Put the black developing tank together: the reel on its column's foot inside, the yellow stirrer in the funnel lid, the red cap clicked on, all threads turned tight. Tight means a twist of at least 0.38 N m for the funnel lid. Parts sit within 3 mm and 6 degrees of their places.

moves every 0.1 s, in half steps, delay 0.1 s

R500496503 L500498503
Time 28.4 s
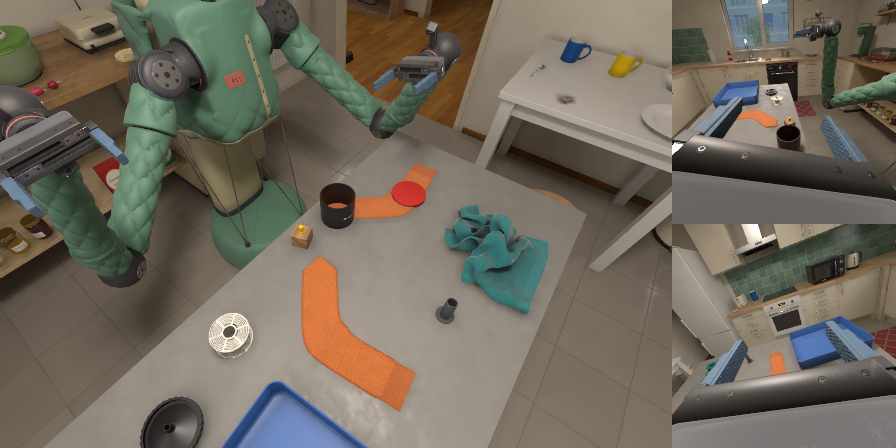C552 R415581328577507437436508423110e350699370 L535607438433507426430528565110e546705546

hold
R498498504
Re505506512 Le493498501
Re506506519 L498498504e488494505
Re506504522 Le485492507
Re505506524 Le485492507
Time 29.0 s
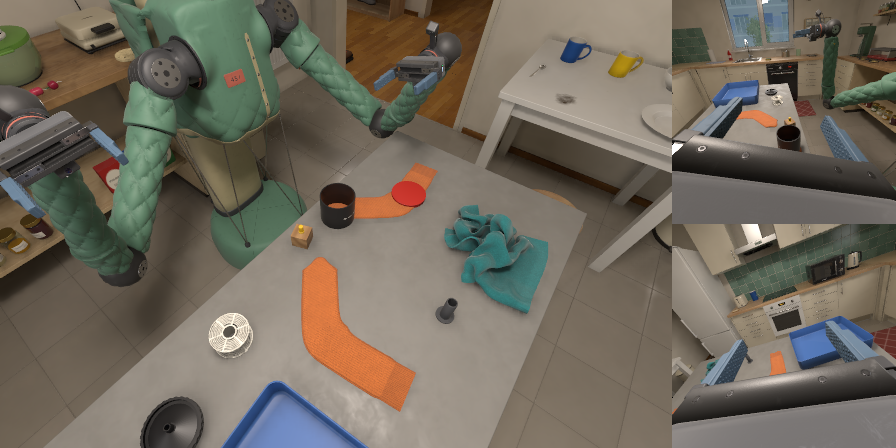C552 R415581329577507437436508423110e351699371 L535607438433507426430529565110e545705547

Re507504526 Le484490509
Re508504530 Le482486510
Re506504534 L500500503e481486511
Re507502536 Le479484513
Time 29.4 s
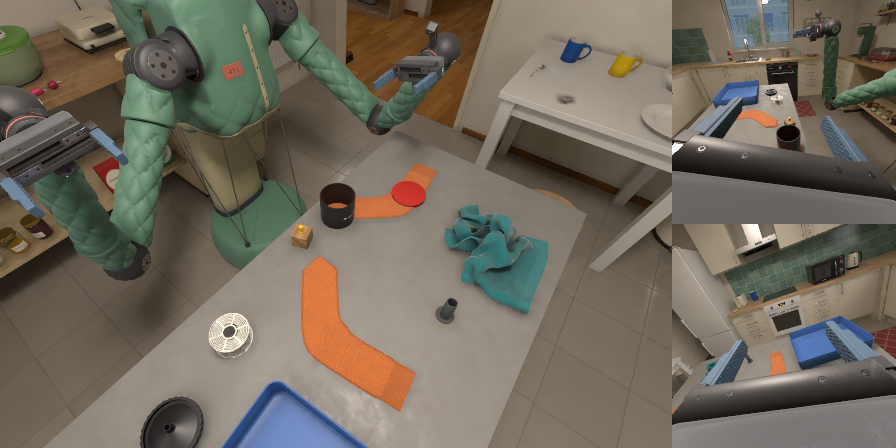C552 R415581329577507437436508423110e352699376 L535607438433507426430528565110e542702550

Re507500539 Le481482514
Re506500540 Le481480514
Re506498540 Le479480513
Re506498540 Le479480513
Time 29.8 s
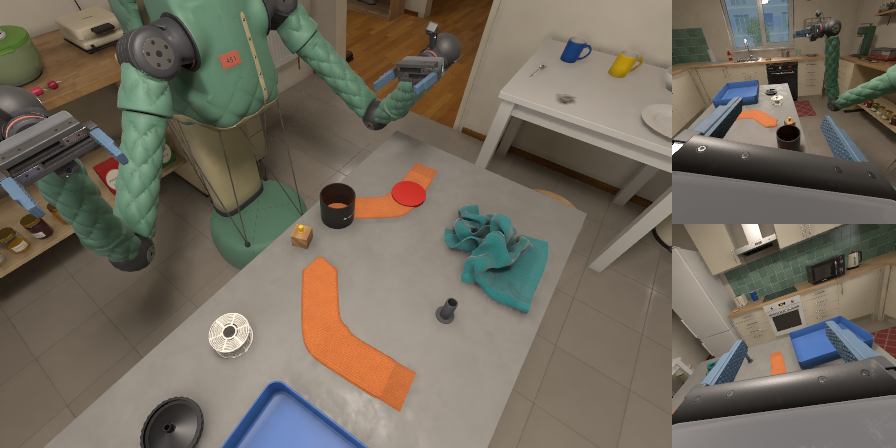C552 R415581329577507437436508423110e353698383 L535607438433507426430529565110e538699553

Re506496540 Le481478511
Re504494541 Le481478511
Re504494541 Le479478510
Re504492541 L500496503e479478510
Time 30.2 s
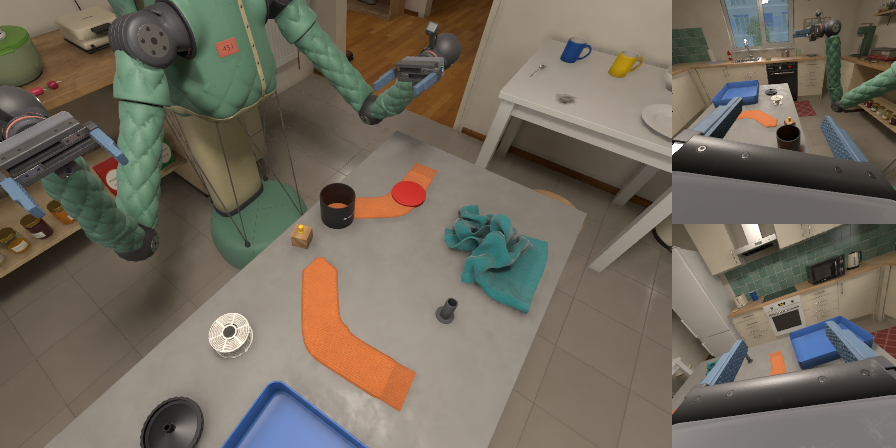C552 R415581329577507437436508423110e353697391 L535607438433507426430528565110e534695556

Re504492539 Le482476510
R500496503e505492533 Le485480507
Re504494526 Le488486505
Re503494519 L500496503e491488502
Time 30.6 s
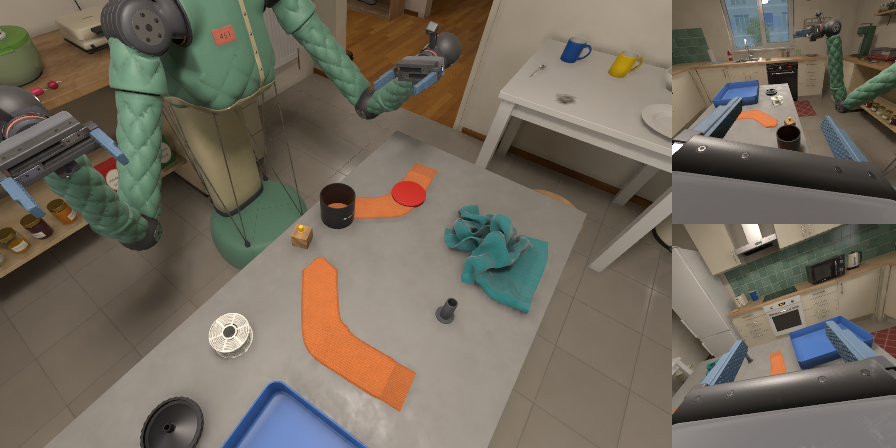C552 R415581329577507437436508423110e354695398 L535607438433507426430528565110e530691559

Le494490500
R500494503
hold
hold
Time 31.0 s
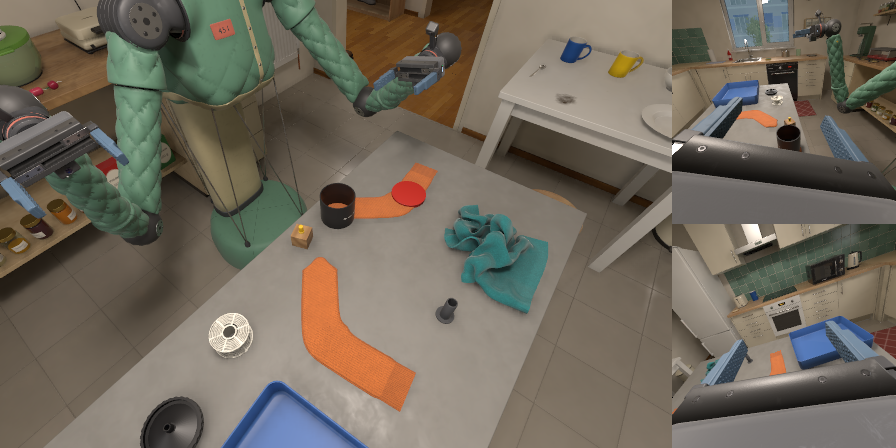C552 R415581329577507437436508423110e354694402 L535607438433507426430528565110e529689560

hold
R504510502503500503500
R510532499504500507500
R522564494509500513500
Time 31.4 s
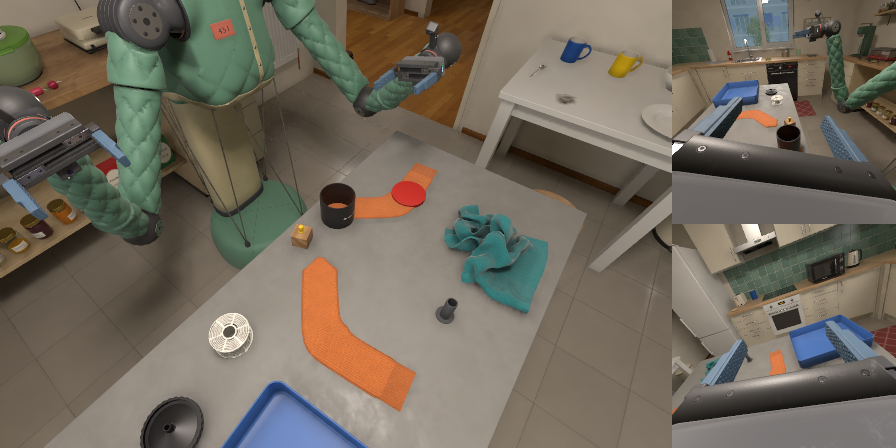C552 R416582328577509437436508423110e353694402 L535607438433507426430528565110e529689560

R532590491513500521500
R538606489515500524500e479518537
R536614487515500524500e482518537
R536618487517500525500e483518536
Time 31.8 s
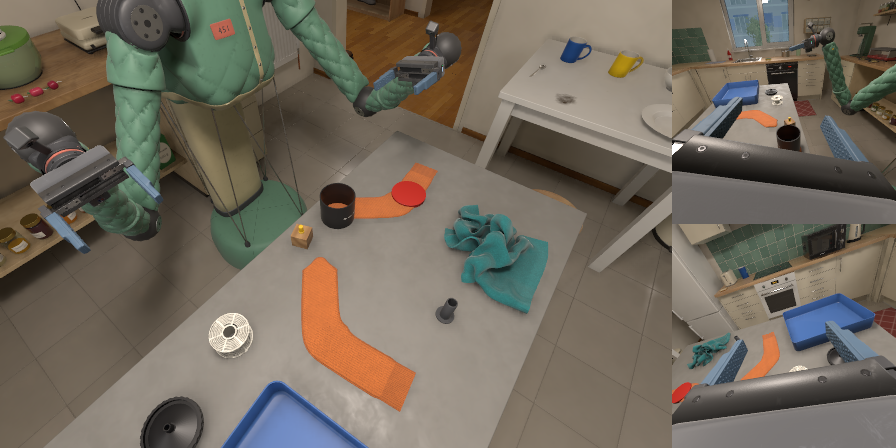C552 R422602326575525438435505424110e349698408 L535607438433507426430528565110e529689560

R535618488515500524500
R532614491514500522500
R529614491515500521500
R529614491515500521500e491510521
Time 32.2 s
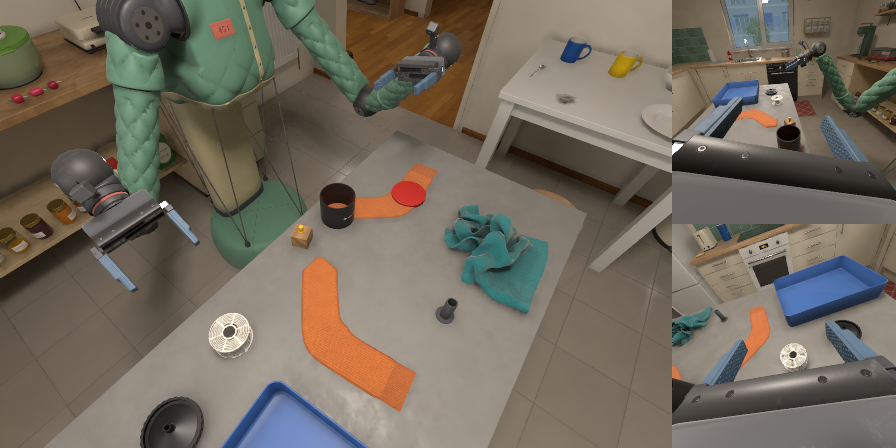C552 R429626323569543442435503424110e345701416 L535607438433507426430528565110e528689560

R531618489513500521500e497512521
R529612491511500519500e499510520
R529608491512500516500e500508516
R528596489509500513500e505506512
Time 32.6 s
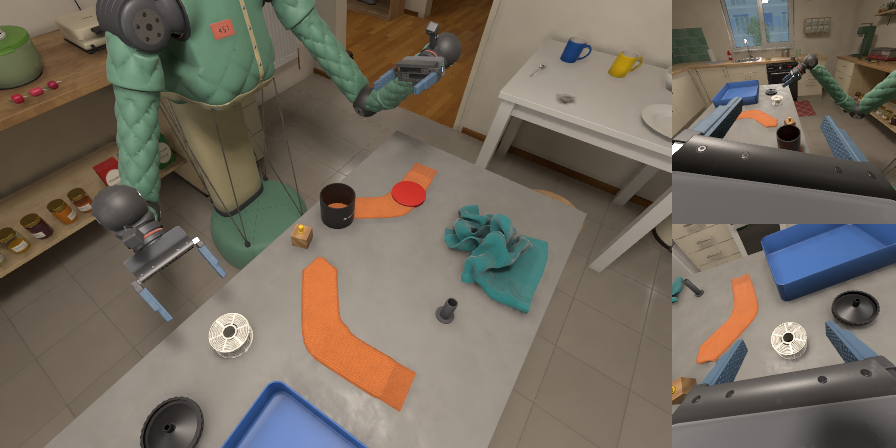C552 R435651320562558447434501425110e342703421 L535607438433507426430528565110e529689560

R527588485508500512500e511506509
R521558487e511504504
R515536493503500503500e511504501
R504512499
